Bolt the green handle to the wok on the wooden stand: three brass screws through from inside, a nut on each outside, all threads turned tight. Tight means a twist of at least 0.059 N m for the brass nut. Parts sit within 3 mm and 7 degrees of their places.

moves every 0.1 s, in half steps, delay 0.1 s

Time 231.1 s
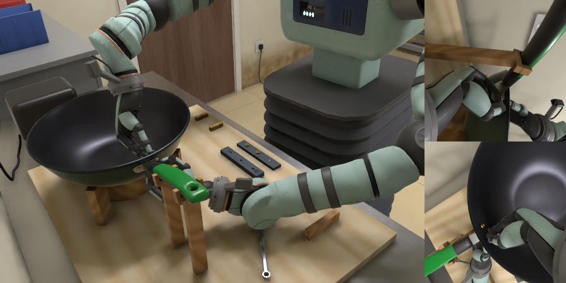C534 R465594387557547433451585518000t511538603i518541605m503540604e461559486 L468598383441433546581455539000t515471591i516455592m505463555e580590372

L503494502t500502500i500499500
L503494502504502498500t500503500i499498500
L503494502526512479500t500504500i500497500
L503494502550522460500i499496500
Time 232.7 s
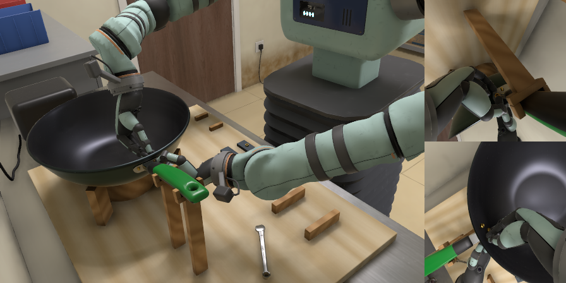C534 R465594387557547433451585518000t511538603i518541605m503540604e461559486 L468598383414456525537412471005t515473591i515448592m505463562e578560357

Lt500499500i501505500
Lt500502500i501505500
L502498501496498505500i500505500
L500498503475492526500t500500499i500501500
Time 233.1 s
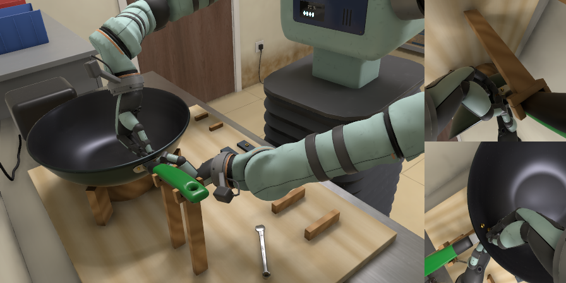C534 R465594387557547433451585518000t511538603i518541605m503540604e461559486 L468598383414456525537412471002t515473591i516454592m505463562e578560357

L499498502454484548500t500496498i500502498m500500499
L501498498443478557500t500494498i500503498m500500497
L502500497441474558500t501493498i501504498
L500500497437472555500t500494498i501505497m500500497
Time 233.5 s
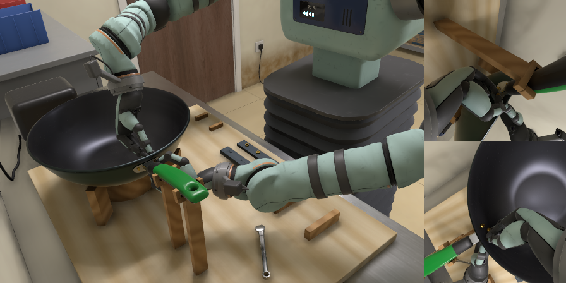C534 R465594387557547433451585518000t511538603i518541605m503540604e461559486 L468597383431437536571430512000t515471590i516455592m505463560e582582365

L501498498441474551500t500493497i501506496m500500497
L503498500464482530500i501507497
Lt500492496i501507496m500500497
Lt500491496i501508496
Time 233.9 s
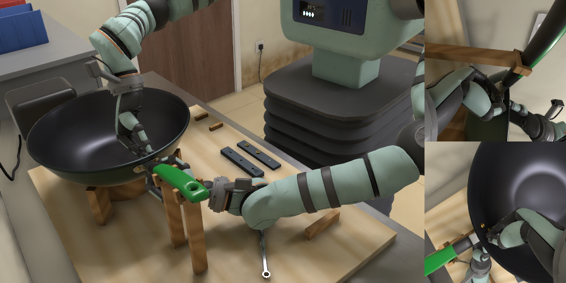C534 R465594387557547433451585517000t511539603i518541605m503540604e461559486 L468598383441433546581455538000t515472591i516455591m505463557e580589372

L503496502500500500500t500490495i502508495m500500498
Lt500492496i501507496
Lt500498499i500502499m500500501
L503494502t500501500i500499500
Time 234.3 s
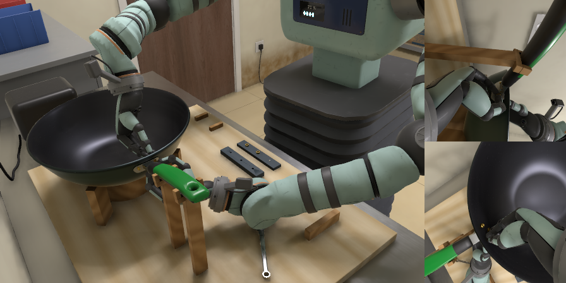C534 R465594387557547433451585517000t511539603i518541605m503540604e461559486 L468598383441433546581455539000t515471591i516455591m506463555e580590372

Lt500502500
L503494502504502498500t500503500i500498500
L503496502526512479500t500504500i500497500
L503494502550522460500i499496500
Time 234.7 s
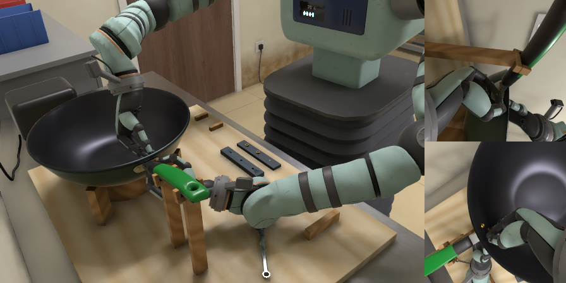C534 R465594387557547433451585517000t511539603i518541605m503540604e461559486 L468597383440433544580451535003t515473591i516453591m506463556e580590372

L505494504562526449500t500501500i499496500
L505496504560526445500i499496500m500500502
L503496502558524444500t500499500m500500504
L503494500553520444500m500500505
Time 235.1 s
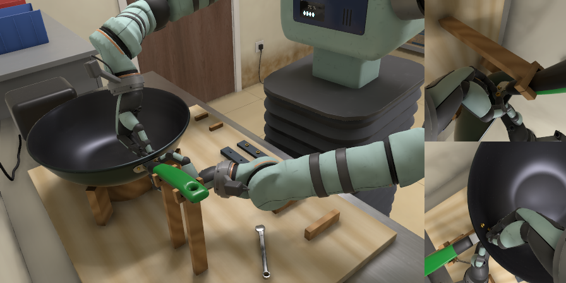C534 R465594387557547433451585518000t511539603i518541605m503540604e461559486 L468598384423443529557418491007t515475591i515449591m506463557e583577362

L504494498531512463500
hold
L502494501501502498500m500500501
hold
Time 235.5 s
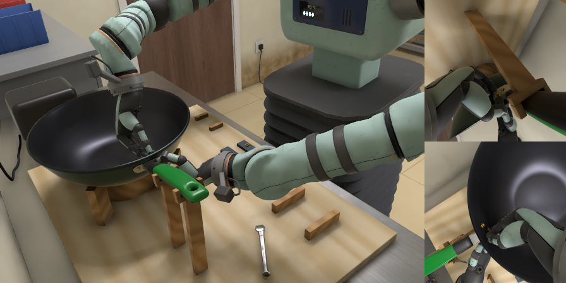C534 R465594387557547433451586517000t511539603i518541605m503540604e461559486 L468598383414456524537412471007t515474591i515447591m506463561e578560357

hold
L502498501t499497500i500502501
L499500502t500495500i501505501
Li501505500
Lt500501500i501506500
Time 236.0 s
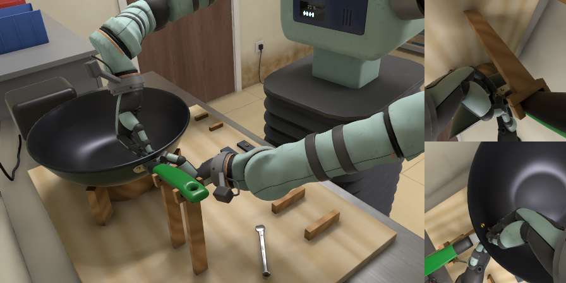C534 R465594387557547433451585518000t511539603i518541605m503540604e461559486 L467598383414456525537412470004t515472591i515449592m506463562e578560357

L503498502i500506499
L502498501496498505500
L500498503475492526500t500498499i500501499
L499498502454484548500t501495498i501502498m500500498
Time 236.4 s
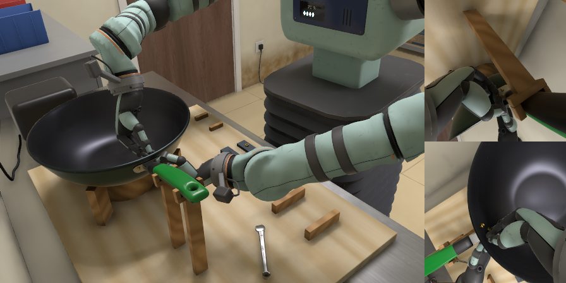C534 R465594387557547433451585518000t511539603i518541605m503540604e461559486 L467598383414455525538412472002t515473591i516455592m506463562e578561357

L501498498443478557500m500500497
L501500498441474558500t500494498i501504498
L500500497437472555500i501505498m500500497
L501498498440472549500t500494497i501506497m500500497
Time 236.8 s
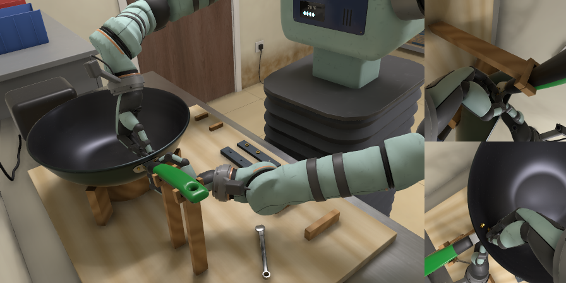C534 R465594387557547433451585518000t511539603i518541605m503540604e461559486 L467597383431437536571430512000t515472590i516454592m506463559e582582365

L502498501464482530500t500493497
L503496502489494511500t500492496i500507496m500500498
Li500508496m500500498
Lt500492496m500500498
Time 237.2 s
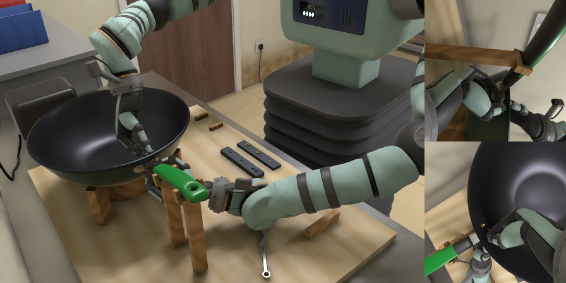C534 R465594386557547433451585517000t511539603i518541605m503540604e461559486 L468598383442433546581456539000t515471591i516455592m506463556e580590372

Lt500494497i501507497
Lt500498499i500502499m500500501
L503494502t500501500i500499500
Lt500502500i500498500
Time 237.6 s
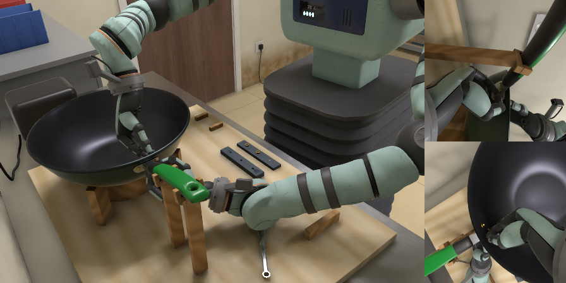C534 R465594387557547433451585517000t511539603i518541605m503540604e461559486 L468598383442433546581456539000t515471590i516455592m506463555e580590372

L503494502505502496500t500503500i500498500
L503494502527512478500t500504500i499497500
L502494504549522459500i499496500
L503496502559526449500t500501500
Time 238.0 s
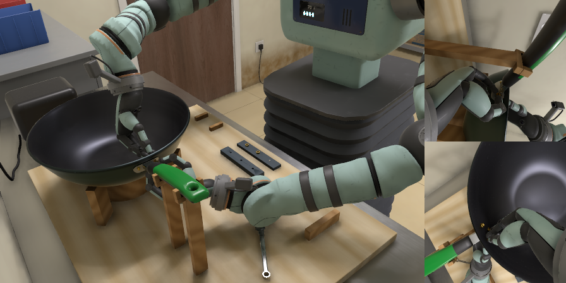C534 R465594387557547433451586517000t511539603i518541605m503540604e461559486 L468597383439433542579447531003t515473590i515452592m506463556e581588370

L503496502561524446500i499496500m500500502
L503494502559524442500t500499500i500498500m500500504
L503494502553522444500m500500505
L504494498531512466500
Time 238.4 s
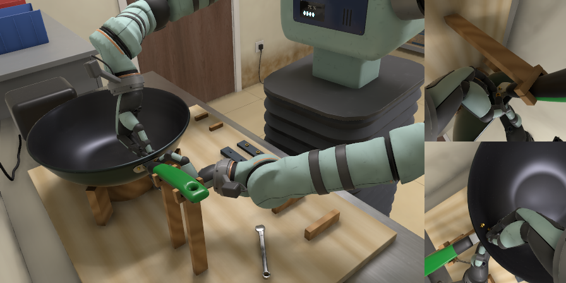C534 R465594387557547433451585518000t511539603i518541605m503540604e461559486 L468598384420446527551416485006t515474590i515448592m506463558e581571359

L502494497510504487500m500500503
hold
hold
Lt500498500i500503500
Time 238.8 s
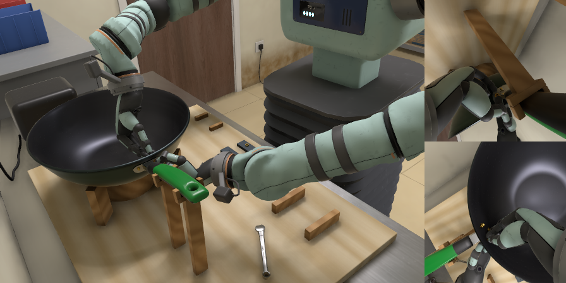C534 R465594387557547433451585517000t511539603i518541605m503540604e461559486 L468598383414456524537412470006t515474590i515448592m506463562e578560357

L502498504t500496500i500505500
Lt500496500
L502498501t500497500i501505500
L502498501t500502500i501505500
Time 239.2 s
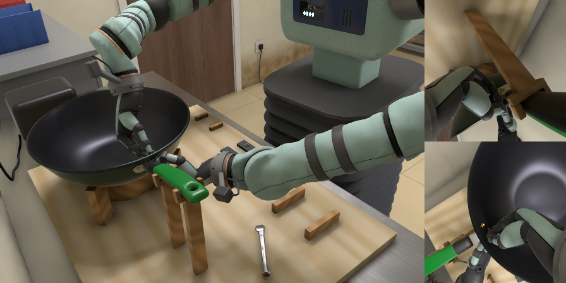C534 R465594387557547433451585518000t511539603i518541605m503540604e461559486 L468598383414456525537412470001t515471590i515452592m506463562e578560357

L500498503496498505500i501505500
L499498504475492526500t500499499i500501499
L499498502454484548500t500495498i500501498m500500498
L501498498443478557500t500494498i500502498m500500497
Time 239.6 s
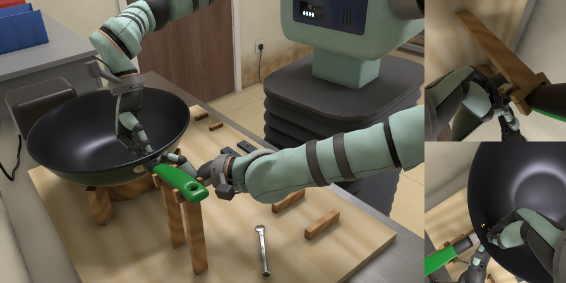C534 R465594387557547433451585517000t511539603i518541605m503540604e461559486 L467598384419448528549414484001t515473590i516455592m506463562e579566358

L502500497441474558500t500493498i500504498
L500500497437472555500i501505498m500500497
L498500499440474549500t500493497i501506497
L502498501464482530500i501507496m500500497
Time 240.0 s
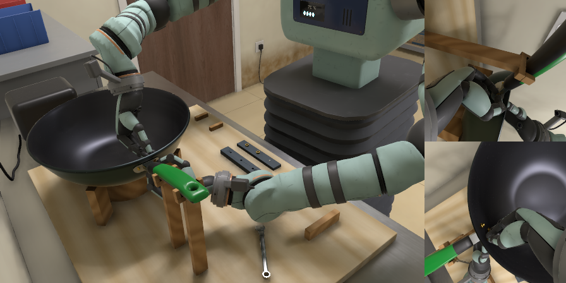C534 R465594386557547433451585518000t511539603i518541605m503540604e461559486 L468598383438434542578445529000t515471591i516455591m506463559e581586368

L503496502489492511500t501491495
Li502508496m500500497
hold
Lt501492496i501506497
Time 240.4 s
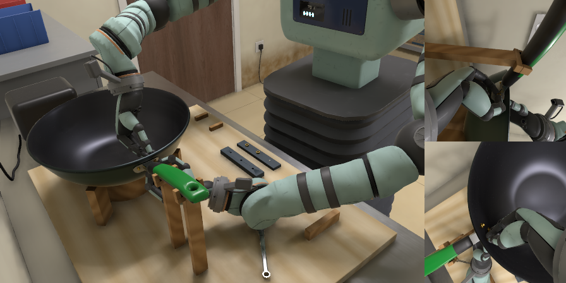C534 R465594387557547433451586517000t511539603i518541605m503540604e461559486 L468598383441433546581456539000t515471590i518455591m506463556e580590372

Lt500498499i497502499m500500501
L502492501t500501500i496499500
Lt500502501i498499500
L502494504502504497500t500503501i499498500
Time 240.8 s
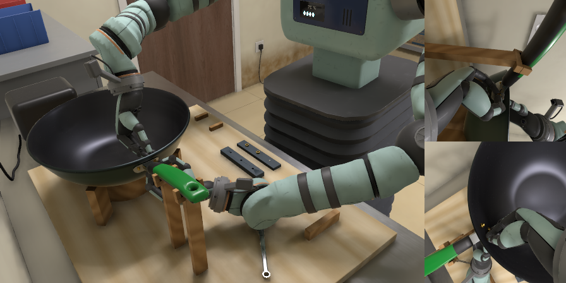C534 R465594386557547433451585518000t511539603i518541605m503540604e461559486 L468598383441433546581456539000t515471590i516454591m506463556e580590372

L502494504526512479500t500504500i499497500
L503494502552522459500t500504500i499496500
L505494504560526448500t500501500i499495500
L505496504560526445500i499496500m500500502
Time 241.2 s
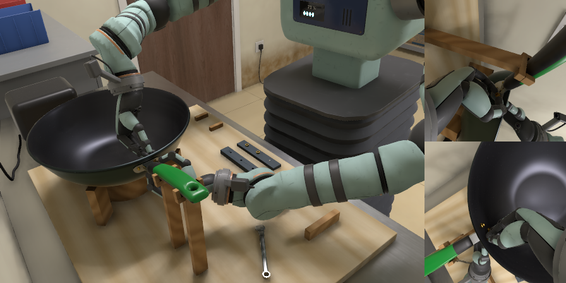C534 R465594387557547433451585517000t511539603i518541605m503540604e461559486 L468597384432436536572432515006t515475591i515451591m506463556e582585368

L503494502558524444500m500500504
L502494501553520444500m500500504
L504496498532512464500m499500504
L502496497510504487500
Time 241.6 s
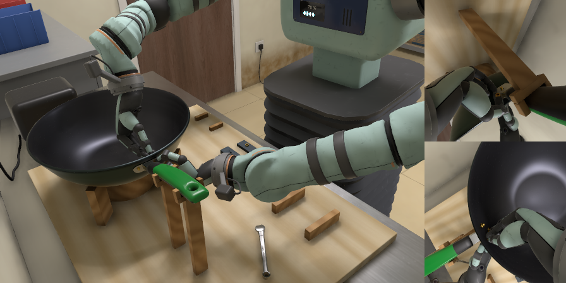C534 R465594387557547433451585517000t511539603i518541605m503540604e461559486 L468597383415454525539412473007t514474591i515448591m506463560e579564357

L502494501
Lm500500501
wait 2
R504500498 L502498501
hold
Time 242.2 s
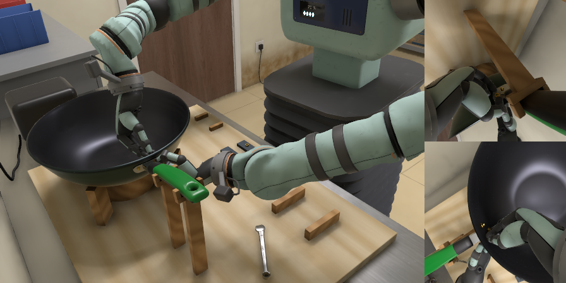C534 R465594386557547433451585517000t511539603i518541605m503540604e461559486 L468597383414456525537412471007t514474591i515448591m505464562e578560357

hold
hold
Lt500495499i500505500
L502498501
hold
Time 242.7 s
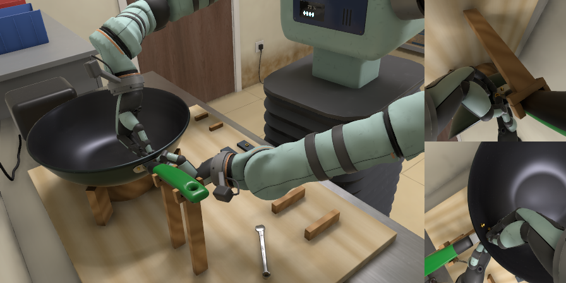C534 R465594386557547433451585517000t511539603i518541605m503540604e461559486 L468598383414456525537412471002t514472590i515451592m505464562e578560357

Lt500502500i500505500
Li501505500
L502498501496498505500i501505500
L500498503476492525500t500498499i500501499
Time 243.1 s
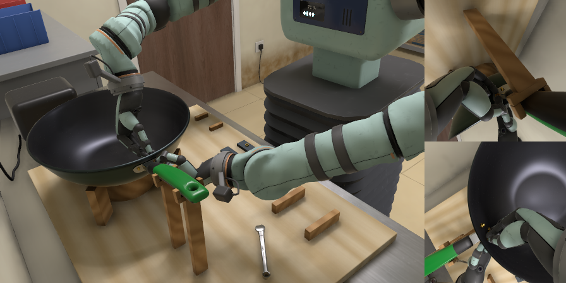C534 R465594386557547433451585517000t511539603i518541605m503540604e461559486 L467598383414456525537412471002t514473590i516455592m505464562e578560357

L499498502454484548500t501494498i501503497m500500498
L501500496443478557500t501491496i501506495m500500497
L501500496441474558500t501491496i501507495e507600556
L500500497437472555500t501491496i502509495m500500497
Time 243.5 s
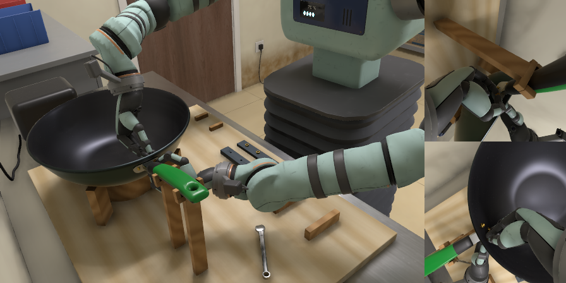C534 R465594386557547433451585517000t511539603i518541605m503540604e461559486 L467597384429438534567426507000t515472590i516455591m505463560e582578362

L502500497442474549500m500500497
L503500500464484530500
Lm500500497
L504498501499498502500
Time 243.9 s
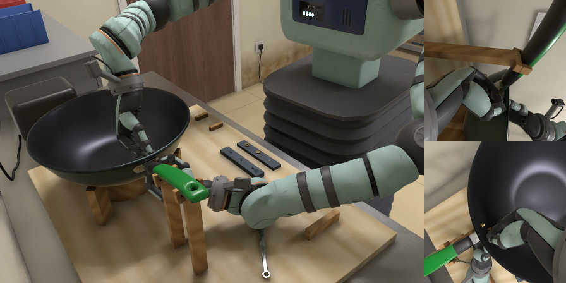C534 R465594386557546433451586517000t511539603i518541605m503540604e461559486 L467598384442433547581456538000t515471590i516455592m505463557e579590372

Lt500494498i501505497m500500498
Lt500493497i501506496m500500498
Li502507495
Lt500496498i501505497
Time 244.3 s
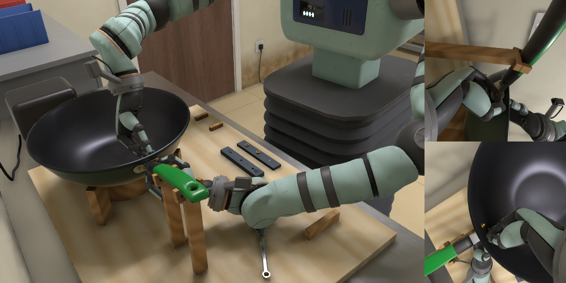C534 R465594386557547433451585517000t511539603i518541605m503540604e461559486 L468598384441433546581456539000t515471590i516455592m505463554e580590373

L504496498t500499499i500502499m500500501
R504500498500500500500 L505494496t500501500i498500500
Lt500502500i499499500
L504494501505502496500t501503500i500498499
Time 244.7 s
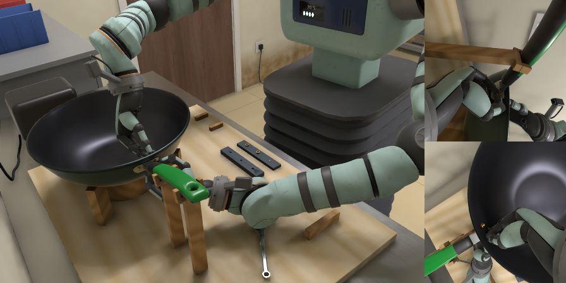C534 R465594386558546433451586517000t511539603i518541605m503540604e461559486 L468598384441433546581455539000t515471590i515454593m505463555e580590372

L503494502530514477500t501504500i500498499
L503496502553524457500t500503500i499497499
L506496502560524448500t500501500i500497499
L506494502560524445500i499496500m500500502
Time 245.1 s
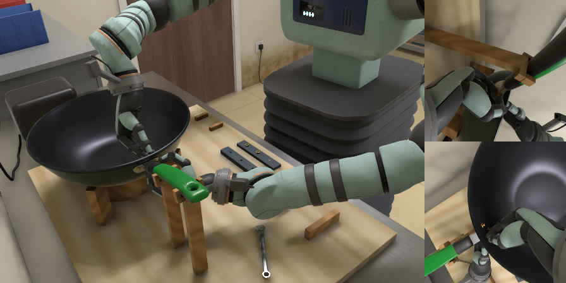C534 R465594386557546433451586517000t511539603i518541605m503540604e461559486 L468597384432436535571431514005t515475590i515451591m505463555e582585367

L503494502558524444500m500500504
L502494501551520446500m500500505
L504496498530512467500m500500505
L502496497509504489500t499500501
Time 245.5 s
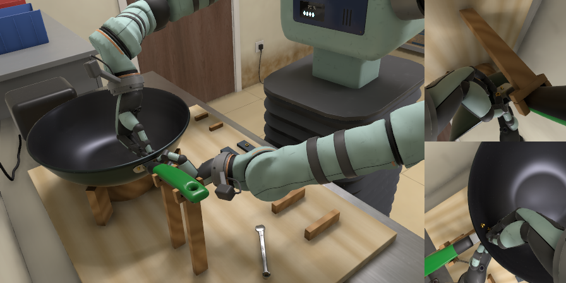C534 R465594386558546433451586517000t511539603i518541605m503540604e461559486 L468598383414455524538412471006t515474590i515447592m505464560e578561357

hold
Lm500500501
Lm500500501
hold
Lt500495500i500505500
L502498501
